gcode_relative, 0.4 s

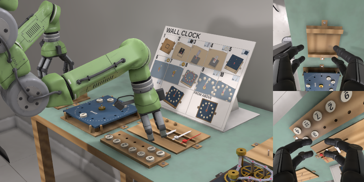R 414 -272 47, 16 -9 -98, 53 85 1, 29, tips 18 -22 130, 18 22 131, -18 22 130, -18 -22 131. L 426 305 94, 0 0 -100, 100 0 0, 80, tips 18 48 147, 18 -48 147, -18 -48 146, -18 48 146. Base. Camera -297 -1075 588, 59 73 -35, 76 -64 -6

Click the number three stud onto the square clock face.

T1 G91 G1 X-2.5 Y-7.2 Z-28.2
T2 G91 G1 X0.0 Y0.0 Z0.0 A0.0 B0.0 C0.0 S80.1
